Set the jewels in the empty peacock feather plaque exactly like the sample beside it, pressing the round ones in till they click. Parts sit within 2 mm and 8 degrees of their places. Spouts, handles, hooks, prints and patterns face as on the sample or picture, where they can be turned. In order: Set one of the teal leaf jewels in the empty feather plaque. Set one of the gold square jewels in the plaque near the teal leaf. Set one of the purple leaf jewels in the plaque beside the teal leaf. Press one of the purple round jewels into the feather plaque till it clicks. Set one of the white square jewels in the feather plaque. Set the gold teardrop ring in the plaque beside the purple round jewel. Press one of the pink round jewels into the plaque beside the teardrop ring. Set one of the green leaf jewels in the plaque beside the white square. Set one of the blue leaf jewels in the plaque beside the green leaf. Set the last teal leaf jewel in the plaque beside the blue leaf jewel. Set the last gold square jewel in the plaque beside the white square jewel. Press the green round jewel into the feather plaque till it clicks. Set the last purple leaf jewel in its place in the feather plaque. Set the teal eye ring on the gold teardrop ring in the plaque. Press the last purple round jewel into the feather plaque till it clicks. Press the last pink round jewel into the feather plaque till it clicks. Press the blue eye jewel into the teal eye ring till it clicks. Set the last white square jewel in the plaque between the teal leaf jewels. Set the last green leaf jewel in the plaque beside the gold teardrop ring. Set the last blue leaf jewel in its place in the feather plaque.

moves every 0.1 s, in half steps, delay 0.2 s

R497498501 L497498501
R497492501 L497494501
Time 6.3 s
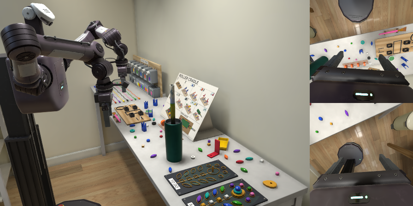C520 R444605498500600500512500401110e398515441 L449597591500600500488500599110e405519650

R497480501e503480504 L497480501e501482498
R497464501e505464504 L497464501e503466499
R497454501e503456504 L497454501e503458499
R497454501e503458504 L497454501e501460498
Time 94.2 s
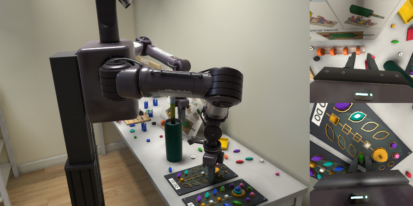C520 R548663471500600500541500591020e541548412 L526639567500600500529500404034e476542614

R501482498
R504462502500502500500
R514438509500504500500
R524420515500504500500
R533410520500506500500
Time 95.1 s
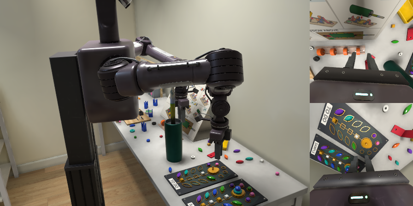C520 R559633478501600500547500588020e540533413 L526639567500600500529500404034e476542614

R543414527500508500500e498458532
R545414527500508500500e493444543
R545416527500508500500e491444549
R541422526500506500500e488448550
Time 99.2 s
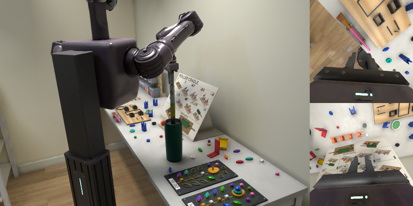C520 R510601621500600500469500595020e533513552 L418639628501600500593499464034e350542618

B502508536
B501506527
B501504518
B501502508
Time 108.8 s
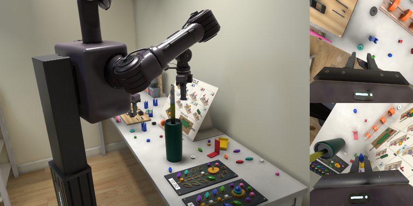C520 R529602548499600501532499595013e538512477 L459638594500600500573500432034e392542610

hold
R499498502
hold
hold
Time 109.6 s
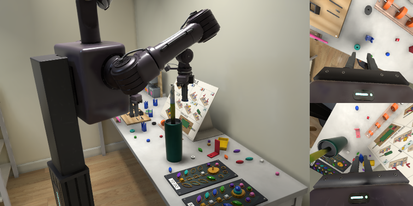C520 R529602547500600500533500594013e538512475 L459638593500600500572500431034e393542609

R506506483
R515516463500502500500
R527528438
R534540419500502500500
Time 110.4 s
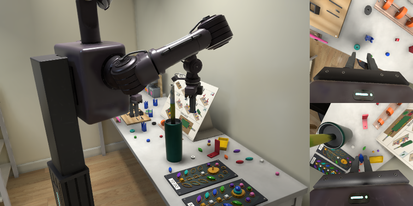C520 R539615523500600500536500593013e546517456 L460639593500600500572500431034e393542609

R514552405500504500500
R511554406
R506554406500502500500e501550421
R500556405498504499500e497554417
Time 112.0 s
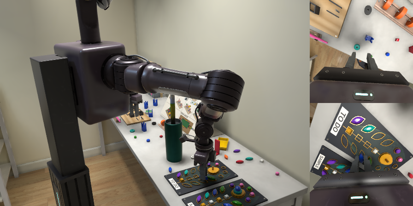C520 R539658467500600500542500591013e538548405 L460639593500600500572500431034e393542609

hold
R497498501
R496498503
R496496503
R497498501
hold
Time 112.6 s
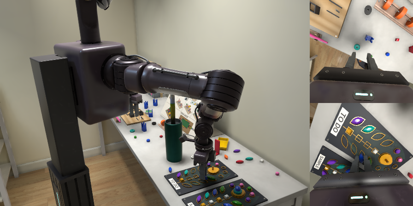C520 R539658468500600500542500591013e539548405 L460639593500600500572500431034e393542609

hold
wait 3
R500504500500502500500
R500510500
R497516501
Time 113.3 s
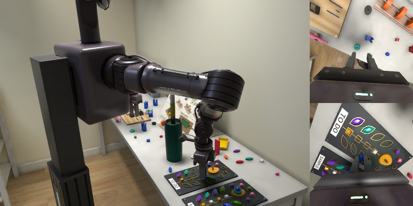C520 R539658468500600500542500591013e539548405 L460639593500600500572500431034e393542609

R500520500
R500516500
R498510499
hold
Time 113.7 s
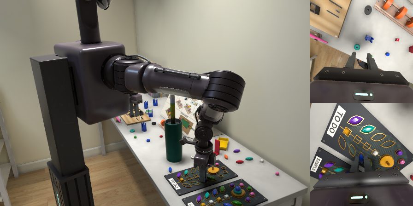C520 R539662468499600500543500590013e540550407 L460639593500600500572500431034e393542609

hold
hold
R498502499500500500510
R498498499501500498507
hold
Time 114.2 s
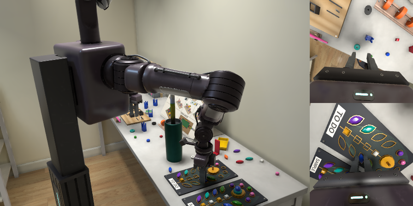C520 R539662468499600500542500591013e540550408 L460639593500600500572500431034e393542609

hold
hold
hold
hold
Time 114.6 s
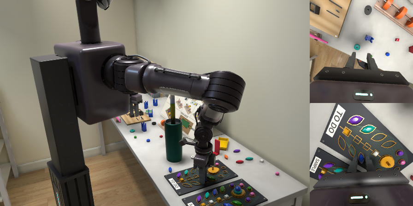C520 R539662468500600500542500591020e540550407 L460639593500600500572500431034e393542609

hold
R502480501500502500500
R508460506500506500529
R528442520500518500500
R549434532500528500500
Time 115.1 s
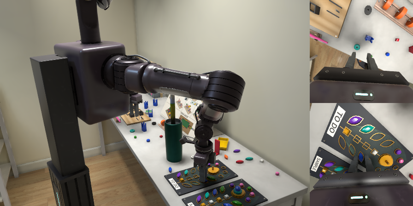C520 R540657469500600500546500589020e539549406 L460638593500600500572500431034e393542609

R564440539500534500500
R568454543500536500500
R570466544499538502500
R568476543498538499500
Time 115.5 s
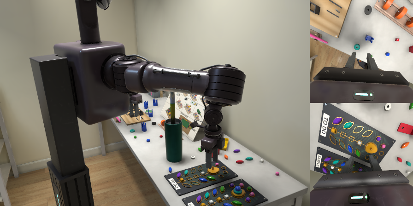C520 R553646477500600501565499576049e542546411 L460639593500600500572500431034e393542609

R568482543498538499500
R568488543500538500500
R568494543501536498500e522496561
R568500543501536498500
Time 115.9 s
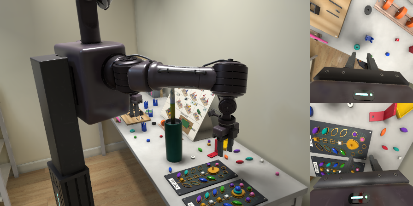C520 R568642487499600500584501554049e547545422 L460639593500600500572500431034e393542609

R568506543500538500500
R566514542500538500500
R566524542501538498500
R567534540501536498500
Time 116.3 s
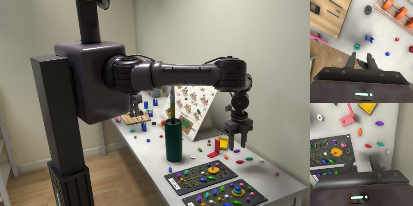C520 R583643498499600500596501528049e551546437 L460639593500600500572500431034e393542609

R560548537501532498500
R548556529499526497500
R528548515499516497500
R511532505501506498500
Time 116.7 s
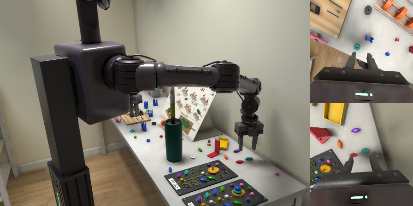C520 R596654506499600500600501504049e550554456 L460639593500600500572500431034e393542609

R502516496
hold
hold
hold
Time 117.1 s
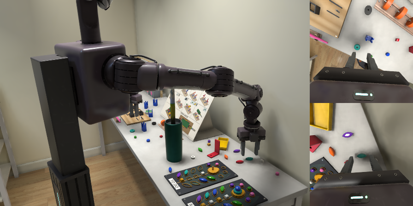C520 R598658507500600500600500501049e549557460 L460638593500600500572500431034e393542609

R499508497500502500500
R499516497
R497520496
R497518496500500500460
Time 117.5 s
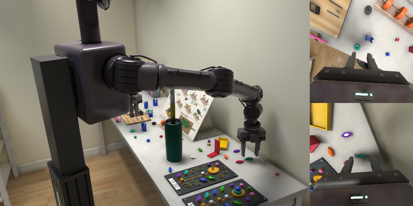C520 R598660507500600500600500500049e549559461 L460639593500600500572500431034e393542609

R497514496500500500460
R497506496501500498460
hold
hold
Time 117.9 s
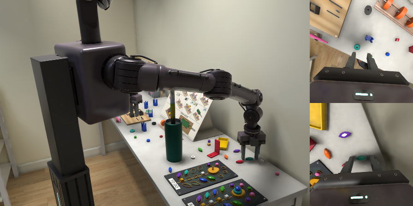C520 R598664507500600500600500500048e548561462 L460639593500600500572500431034e393542609

R498498499500502500465
hold
R496498498
hold
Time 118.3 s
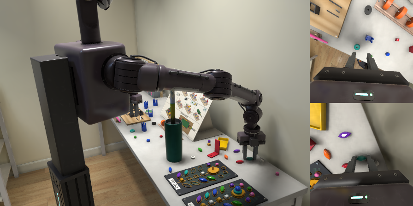C520 R598664507500600500600500500033e548561462 L460639593500600500572500431034e393542609

hold
R497498496
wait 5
R495498496
hold
hold
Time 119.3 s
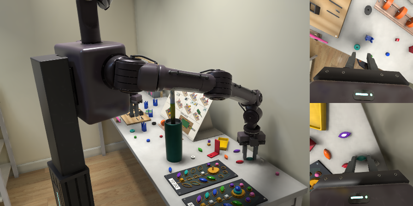C520 R598664507500600500600500500033e548561461 L460639593500600500572500431034e393542609

hold
R495482497
R488462492
R469442481500504500500e512460446
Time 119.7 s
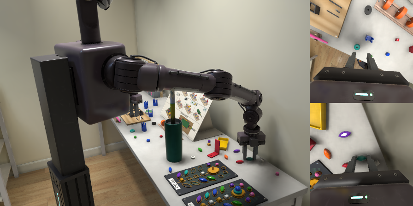C520 R598664506500600500600500500033e549560460 L460639593500600500572500431034e393542609

R449432467499510502500e511456425
R433434460499512502500e501464412
R422444455500514500500e494474409
R415456449500514500500e491480416
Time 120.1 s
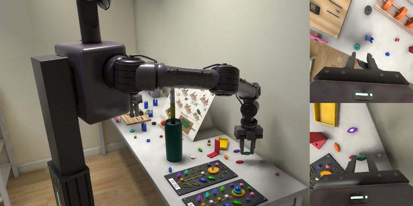C520 R588649501500600500600500494033e551551443 L460639593500600500572500431034e393542609

R414466449501516503500
R409478449501516503500
R410484447499516502500
R408492446499516502500
